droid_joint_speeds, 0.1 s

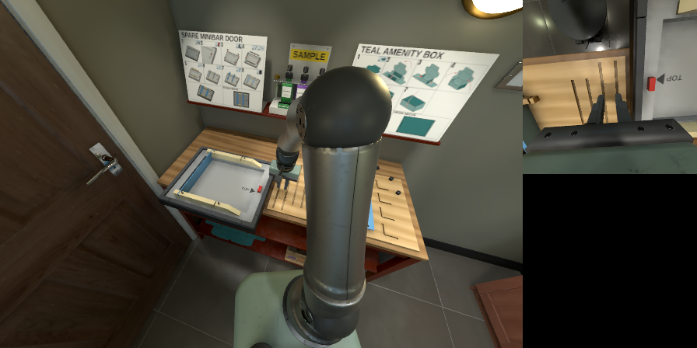R joints -20 19 -18 123 9 39 17, 450 30 109, 1 0 -100, 37 93 1, 19. Torso joints 469. Base. Camera 10 145 698, 65 -4 -75, -6 -100 0

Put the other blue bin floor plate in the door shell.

[0.57, -0.11, -0.12, 0.16, 0.02, -0.05, -0.71, 0.83, 0.000, 0.000, 0.000, 0.00]
